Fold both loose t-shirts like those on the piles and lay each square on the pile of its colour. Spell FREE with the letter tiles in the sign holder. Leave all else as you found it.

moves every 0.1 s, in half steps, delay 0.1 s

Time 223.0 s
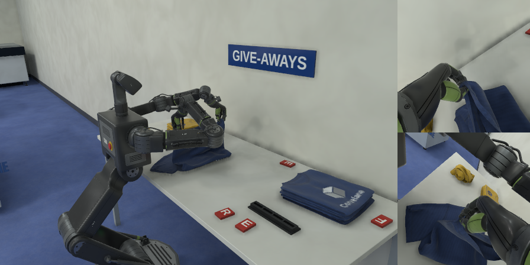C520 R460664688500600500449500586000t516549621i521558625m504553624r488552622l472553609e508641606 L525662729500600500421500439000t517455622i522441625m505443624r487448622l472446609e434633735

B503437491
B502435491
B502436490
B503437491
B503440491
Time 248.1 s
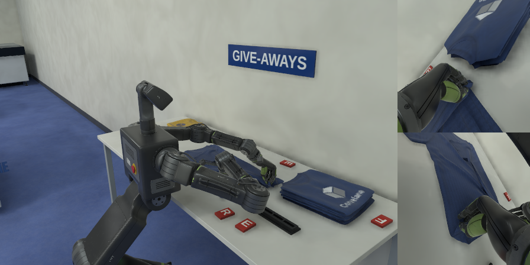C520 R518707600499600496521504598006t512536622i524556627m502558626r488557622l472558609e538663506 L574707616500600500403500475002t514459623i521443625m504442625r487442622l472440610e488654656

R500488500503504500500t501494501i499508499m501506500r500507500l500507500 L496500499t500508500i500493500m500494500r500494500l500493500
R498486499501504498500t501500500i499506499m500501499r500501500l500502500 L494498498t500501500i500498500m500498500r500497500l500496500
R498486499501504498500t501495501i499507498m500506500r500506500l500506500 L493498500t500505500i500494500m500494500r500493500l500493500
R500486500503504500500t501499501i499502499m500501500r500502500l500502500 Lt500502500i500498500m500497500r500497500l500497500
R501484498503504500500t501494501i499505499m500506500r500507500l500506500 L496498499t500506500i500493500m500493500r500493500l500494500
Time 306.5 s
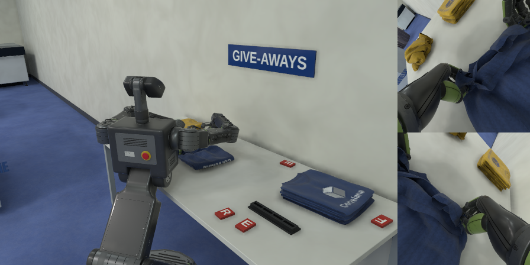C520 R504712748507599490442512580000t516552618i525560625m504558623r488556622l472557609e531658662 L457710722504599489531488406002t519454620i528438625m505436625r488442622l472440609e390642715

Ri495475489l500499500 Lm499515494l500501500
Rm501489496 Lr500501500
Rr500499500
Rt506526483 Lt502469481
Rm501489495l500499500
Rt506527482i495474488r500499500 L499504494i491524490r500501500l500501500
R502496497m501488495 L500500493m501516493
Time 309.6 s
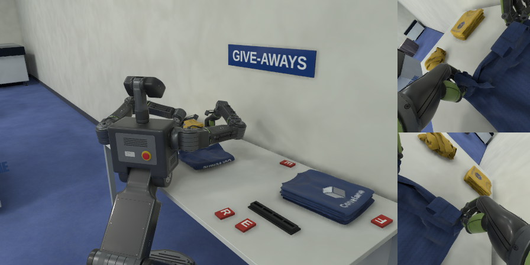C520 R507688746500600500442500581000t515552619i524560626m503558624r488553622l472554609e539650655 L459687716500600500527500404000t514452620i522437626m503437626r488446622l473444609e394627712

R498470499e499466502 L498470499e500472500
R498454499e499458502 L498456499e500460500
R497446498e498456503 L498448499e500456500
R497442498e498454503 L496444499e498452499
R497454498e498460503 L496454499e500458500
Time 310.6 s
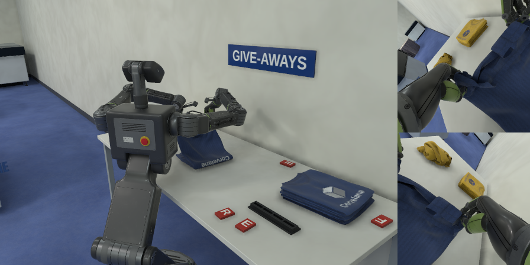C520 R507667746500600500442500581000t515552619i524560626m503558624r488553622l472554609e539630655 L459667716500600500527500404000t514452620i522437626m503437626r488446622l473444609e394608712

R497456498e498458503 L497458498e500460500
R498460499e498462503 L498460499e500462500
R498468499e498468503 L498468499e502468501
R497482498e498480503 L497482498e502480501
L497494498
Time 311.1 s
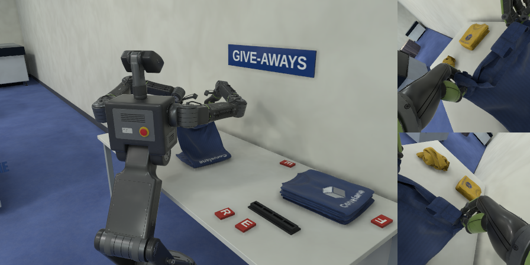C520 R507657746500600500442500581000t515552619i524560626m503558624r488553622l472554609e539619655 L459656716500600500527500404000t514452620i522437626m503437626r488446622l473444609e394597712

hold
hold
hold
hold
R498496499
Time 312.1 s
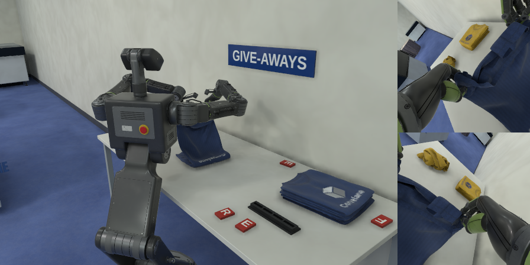C520 R508655744500600500442500581000t515552619i524560626m503558624r488553622l472554609e540618654 L460655715500600500527500404000t514452620i522437626m503437626r488446622l473444609e395594712

R522470459 L524472458e533470479
R525470456 L526470455e537474477
R525472456 L526472455e538482478
R525476456 L526478455
R525484456 L525484456
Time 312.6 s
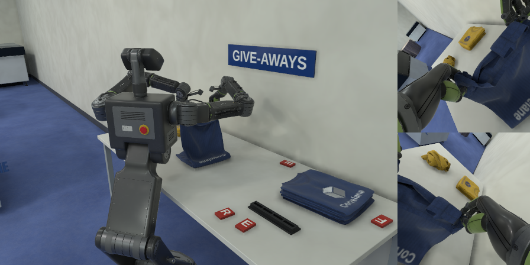C520 R515648733500600501442500581000t515552619i524560626m503558624r488553622l472554609e547616644 L468648703500600500527500404000t514452620i522437626m503437626r488446622l473444609e404587706

R526496455 L526494455
R527502453 L527500453
R528506451 L528508449
R530510450 L528512449
R528512451 L528514451
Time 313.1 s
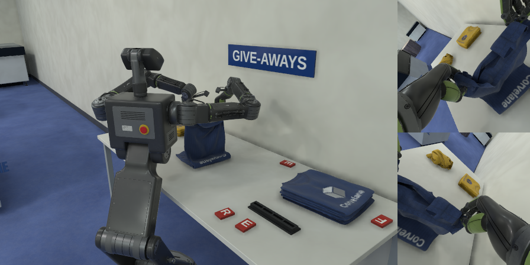C520 R524649721500600500442500581000t515552619i524560626m503558624r488553622l472554609e552616632 L476648691500600500527500404000t514452620i522437626m503437626r488446622l473444609e415587700

R525512456 L525512456
R519510464 L519510464
R515508473 L513508472
R506502485 L506504485
R499498494
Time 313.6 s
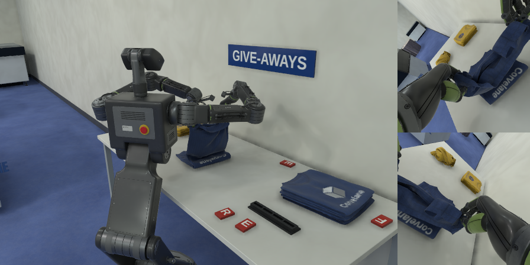C520 R530652711500600500442500581000t515552619i524560626m503558624r488553622l472554609e555617621 L482652681500600500527500404000t514452620i522437626m503437626r488446622l473444609e424590694

hold
hold
hold
hold
hold
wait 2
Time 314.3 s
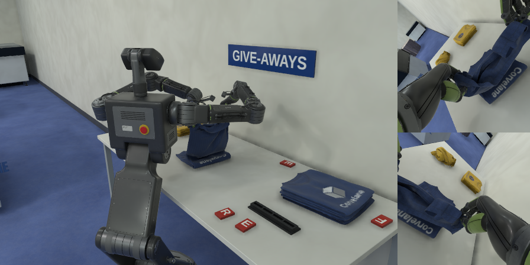C520 R530652711500600500442500581000t515552619i524560626m503558624r488553622l472554609e556617620 L483652681500600500527500404000t514452620i522437626m503437626r488446622l473444609e425590694

Ri495473488 B499498500
B493491500
Rr500499500 B483479500
Rm501487495 B474468500
B469461500
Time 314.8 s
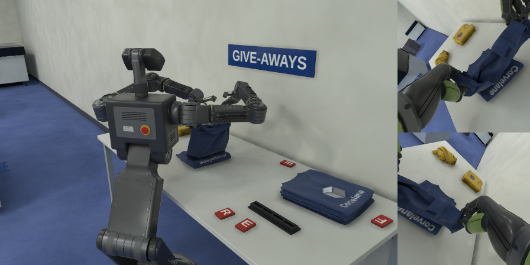C520 R533652707500600499442501581000t515552619i523560626m503557624r488552622l472554609e559617615 L486652677501600500528499404000t514452620i522437626m503437626r488446622l473444609e428590689

Rl501499500 B469461499
Rt507529480i496472487 B474468499
B483480500
Rr500499500
Rt507530480
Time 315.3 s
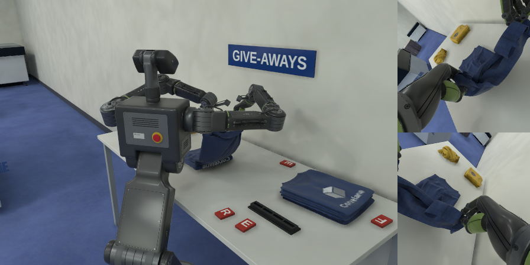C520 R547652686499600501442499581000t514551619i523560626m502556625r488552622l473553609e571617597 L499652656500600501527501404000t514452620i522437626m503437626r488446622l473444609e440590671

hold
hold
Rm502487494
hold
hold
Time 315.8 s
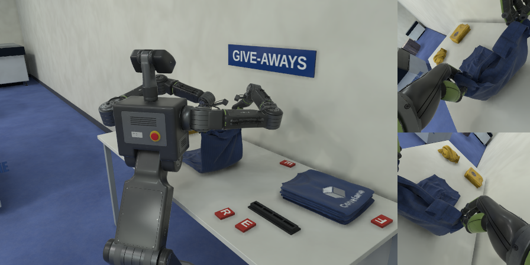C520 R545652688500600500442500581000t514551620i523560626m502557625r488551622l473553609e571617597 L498652658500600500527500404000t514452620i522437626m503437626r488446622l473444609e440590671

hold
hold
hold
hold
hold
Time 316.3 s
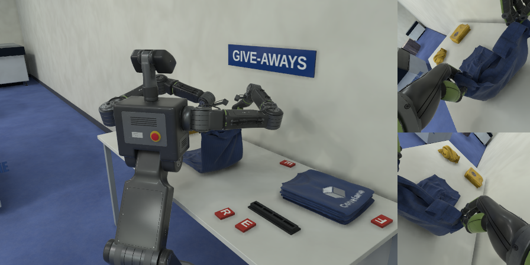C520 R545652688500600500442500581000t514551620i523560626m502557625r488551622l473553609e571617597 L498652659501600500527500404000t514452620i522437626m503437626r488446622l473444609e440590671

hold
hold
hold
hold
hold
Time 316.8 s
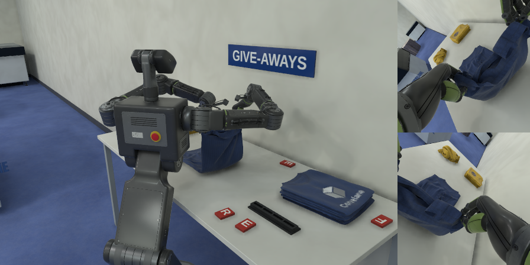C520 R545652688500600500442500581000t514551620i523560626m502557625r488551622l473553609e571617597 L498652658500600500527500404000t514452620i522437626m503437626r488446622l473444609e440590671

hold
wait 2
B503504500
B512513500
B523525500
B530532500
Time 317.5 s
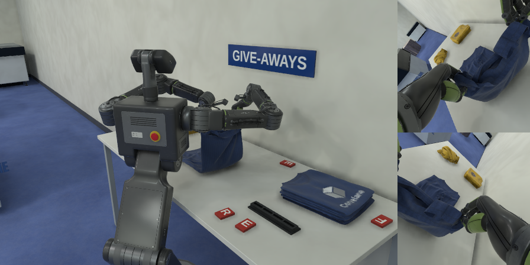C520 R544652691500600501442499581000t514551620i523560626m502557625r488551622l473553609e569617600 L496652661500600501527501404000t514452620i522437626m503437626r488446622l473444609e438590673

B529532501
B522524501
B511512500
hold
hold
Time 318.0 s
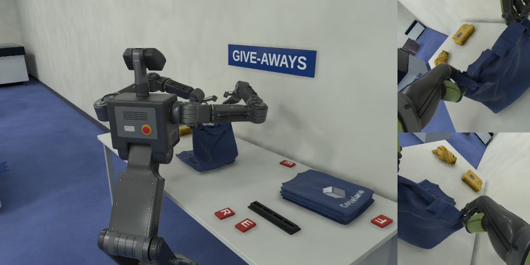C520 R533652709501600499442501581000t514552620i523560626m502557625r488551622l473553609e560617615 L486652679501600499528499404000t514452620i522437626m503437626r488446622l473444609e430590689

hold
hold
hold
hold
hold
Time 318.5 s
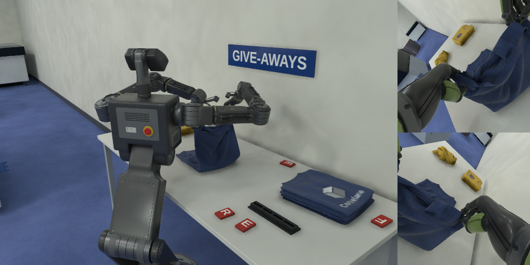C520 R534652707500600500442500581000t514551620i523560626m502557625r488551622l473553609e560617616 L487652677501600500527500404000t514452620i522437626m503437626r488446622l473444609e429590689

hold
hold
hold
hold
hold
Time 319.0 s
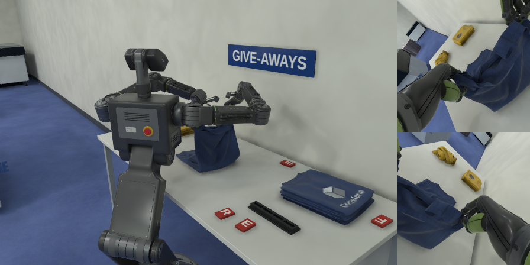C520 R535652706500600500442500581000t514551620i523560626m502557625r488551622l473553609e561617615 L488652676500600500527500404000t514452620i522437626m503437626r488446622l473444609e430590689

hold
R492512504 L492514504
R487528511500498500500 L487530511500498500500
R483542517 L483542520
R479548522500498500500 L481546523500498500500e487550525
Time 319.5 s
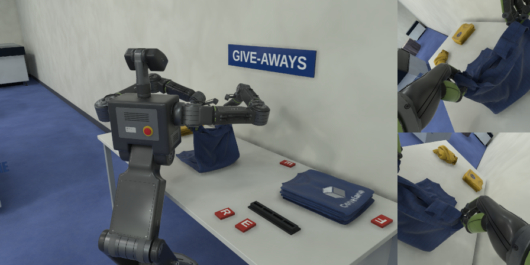C520 R533656708500600500441500581000t514551620i523560626m502557625r488551622l473553609e560618616 L486656678500600500528500404000t514452620i522437626m503437626r488446622l473444609e429592690

R476552522 L478550526500498500500e487576528
R476554522501498498500 L477554525500498500500e485570524
R478552523 L478552523500498500500e479564522
R479548525502498501500e492514514 L481546523e479568519
R481544523502496501500e487520528 L479542525500498500500e477564515
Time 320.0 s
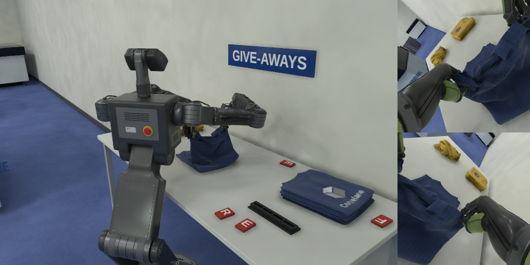C520 R528671715500600500440500580000t514552620i523560626m502557625r488551622l473553609e558624622 L481671685500600500530500404000t514452620i522437626m503437626r488446622l473444609e424608697

R479538525 L479540525e479544512
R479538525 L479538525501498498500e477540511
R482534524 L479534522e476544509
R481532523500498500500 L479532522500498500500e475548507
R481534523 L479532525500496500500e474546505
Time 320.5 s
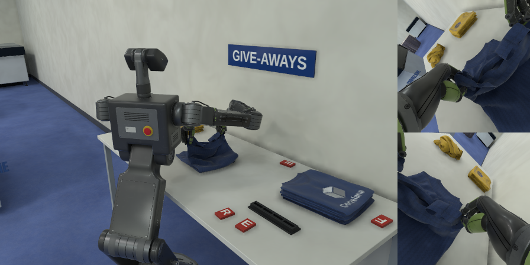C520 R523682721500600500438499579000t514552620i523560626m502557625r488551622l473553609e554629629 L476682692500600500531500405000t514452620i522437626m503437626r488446622l473444609e417621701

R479534525501498498500 L480534527e476534505
R480534527501498498500 L481534526e475534504
R480534527 L478534526503498500500e473538503
R478534526500498500500 L477534528
R476536529498498499500 L476538529498498499500e474510508
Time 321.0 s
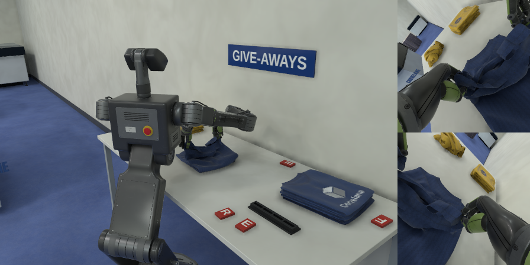C520 R518693729500600500437500577000t514552620i523560626m502557625r488551622l473553609e549634637 L471692700500600500533500406000t514452620i522437626m503437626r488446622l473444609e410632702

R474538535498498496500 L475540534497496498500e470504510
R472542539498496496500 L473542537497496498500
R471542536498496496500 L472542539496498499500
R475534531498498496500 L476536532494498498500
R481526523498498496500 L482526524497496498500
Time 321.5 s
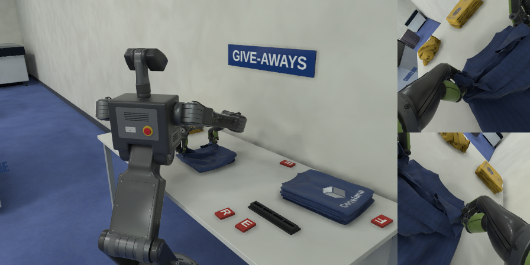C520 R512704738502600497434504575000t514552620i523560626m502557625r488551622l473553609e538639649 L464703709501600497535496407000t514452620i522437626m503437626r488446622l473444609e402636704

R489512512 L489512512
R494502501
hold
R498498499500500500500
hold
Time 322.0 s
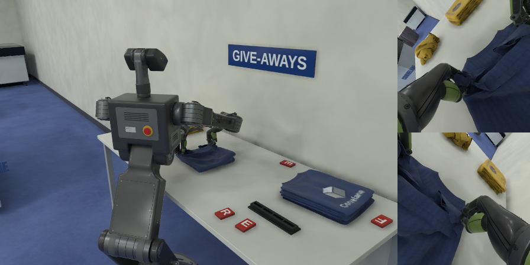C520 R510707741503600497434505575000t514552620i523560626m502557625r488551622l473553609e534641653 L463706712502600496537495407000t514452620i522437626m503437626r488446622l473444609e399637704

R496496499
R497496498
hold
hold
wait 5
R491496506 L496498502
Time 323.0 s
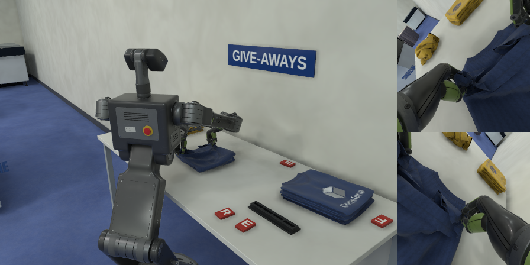C520 R510707741503600496434505575000t514552620i523560626m502557625r488551622l473553609e533641653 L463706712502600496537495407000t514452620i522437626m503437626r488446622l473444609e399637704

R485496514 L494498505
R480496520 L493498510
R479498522 L493498510
R480496520 L494498508
R485496514 L495498506
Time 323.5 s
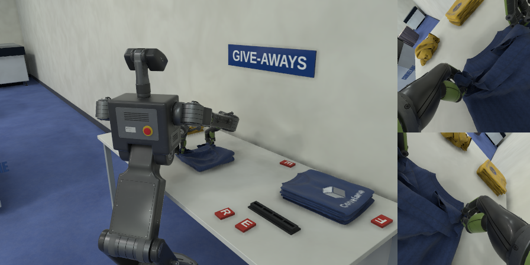C520 R507707745503600496434505575000t514552620i523560626m502557625r488551622l473553609e529640658 L462706714502600496537495407000t514452620i522437626m503437626r488446622l473444609e398637705

R492496507
hold
hold
hold
R497498498
hold
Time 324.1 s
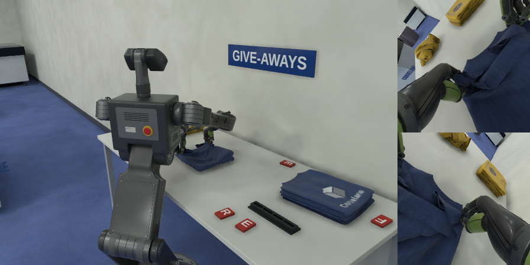C520 R505707747503600496434505575000t514552619i523560626m502557625r488551622l473553609e526640660 L461706715502600496537495407000t514452620i522437626m503437626r488446622l473444609e397637705

Rt506526483i496474488m502488494r500501500 L497498500498500499500t506474485i498524490m502514494
R494498501t503511494i497482493m502493497r500503500l499503500 L496498502t505481490i498520492m501512495
R493496502498500499500t501490503i497495498m502501499r500508500l499507500 L494498505t504483492i497519493m501511495r500499500l500499500
R492496504t500483505i497500499m501503500r500508500l500507500 L494498505500498500500t501495498i496512496m500508497r500497500l500497500
R492496504t500478505i498502499m501507500r500509500l500508500 L494498508t501510503i498503499m501502498r500492500l500493500
R492496504t501482502i499504499l500506500 L494498508498498499500t501515504i499500500m500500499r500492500l500493500
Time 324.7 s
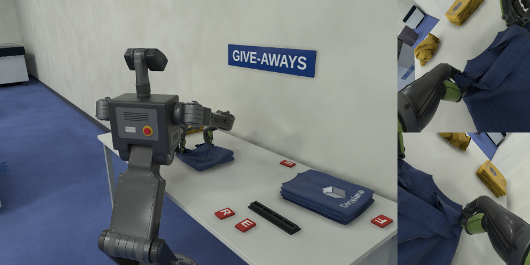C520 R505707748504600496434506575001t515543622i521559626m504558625r488558622l472559609e524640661 L461706716502600495537494407001t514454621i522438626m504437626r488445622l473443609e396637705

R492496504t500491500i500506500m500505500r500506500l500506500 L494496508t501518503i500496500m500496499r500492500l500492500
R491496506498500499500t500498500i500504500 L494496508t500515501i500495500
R491496506t500498500i501505500m500504500r500505500l500505500 L494498508t500508500i500494500m500495500r500495500l500494500
R489496505 L493498510t500502500
R489496505t500496500i500505500m500505500r500505500l500505500 L493498510498498499500t500502500i500495500m500495500r500495500l500495500
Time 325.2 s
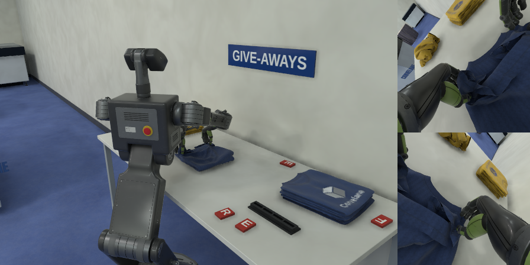C520 R503707750504600495434507575024t515527624i521566625m504566625r488567622l472568609e521639664 L460706718502600494538493408027t515475624i521434626m504434625r488434622l473432609e395636706

R492496504 L493496510l500496500
R492496504500500497500t500495500i500505500m500505500r500505500l500505500 L493498510t500504500i500495500m500495500r500495500l500495500
R491496506 L493498510i500497500e498492503
R491496506t500495500i500505500m500505500r500505500l500505500 L493498510t500505500i500495500m500495500r500495500l500495500
R492498504t500496500 L493496510498498499500
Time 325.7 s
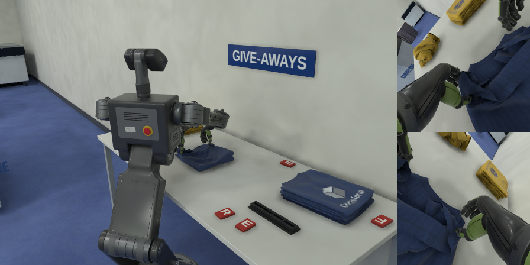C520 R501707752505600494434508574037t515521624i521573625m504573625r488574622l472575609e517638666 L458706721503600493539492408037t515479625i521427626m504427625r488427622l473425609e393635706

R492496504498500499500t500495500i500505500m500505500r500505500l500505500 L493496510t500506500i500495500m500495500r500495500l500495500
R492496504t500496500 L493496510t500504500r500496500
R490494503t500495500i500505500m500505500r500504500l501504500 L494496508t500505500i500496500m500495500r500495500l500495500
R493494502i500503500r500503500l500503500 L494494508498500499500l500497500
R493492502498500499500t500496500i500504500m500504500r500504500l501503500 L493494510t500504500i500496500m500496500r500496500l500496500
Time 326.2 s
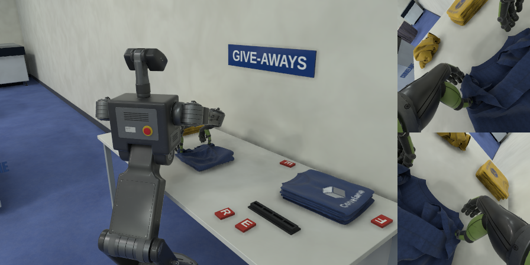C520 R499706755506600493434509574050t515514624i521580625m504580625r488580622l472582609e512637669 L457705724504600492540491409051t515486625i521420626m504420625r488420622l473418609e391635707

R493490502497500498500l500503500 L493492510497500500500
R493490502t500496500i500504500m500504500r500504500l501502501 L493490510t500504500i500496500m500496500r500496500
R494490501500500497500 L493490510498500499500l500498500
R494490498l500502500e462484514 L495492506l500498500
R495492494e469490512
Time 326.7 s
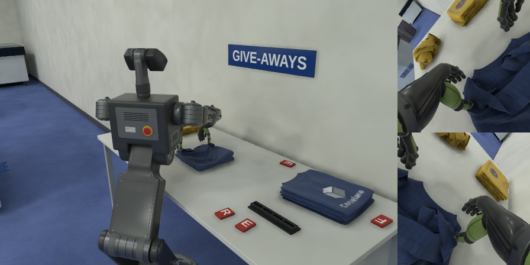C520 R498705757507599492434511574061t515509624i521585625m504585625r488586622l473587610e503634673 L455704727504599490539489409062t515491625i521415626m504415625r488414622l472413609e389633708

Re489498505
hold
R500498493500500500500
R499496492t500497500i500503500m500503500r500503500l500502499 L498498499t500503500i500497500m500498500r500497500l500498499
R496494492498500499500 L496496502498500499500
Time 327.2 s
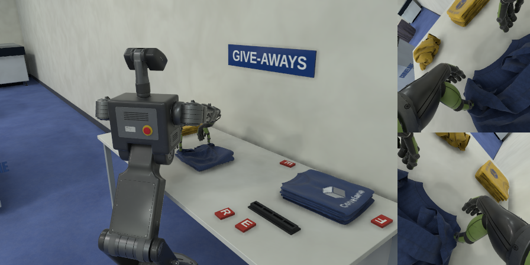C520 R498705757507599492434511574063t515508624i521586625m504586625r488586622l473588609e499632674 L455703727504599490539489409063t515492625i521415626m504414625r488414622l472412609e389633708

Ri500502500m500502500 L496494502r500498500l500499500
Rl500501500 Ll501501501
Ll501500500
R498496493 Ll500499500
hold
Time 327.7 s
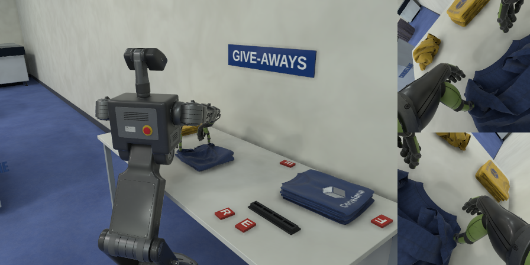C520 R498704757508599491434512574068t515505624i521588625m504588625r488589622l472591609e499632674 L455703728505599489539488409068t515495625i521412626m503412625r488411622l473411609e388633708

hold
hold
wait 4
R500498490t500498500i500502500m500502500r500502500l500502499e524510491 L501500496t500502500i500498500m501497500r500498500l500498499
R502500484t500496500i500504500m500504500r500504500l500504499e549522484 L503502492498500499500t500504500i500496500m501495500r500496500l500496498
R507502480498500499500e544518480 L504506488m500496500
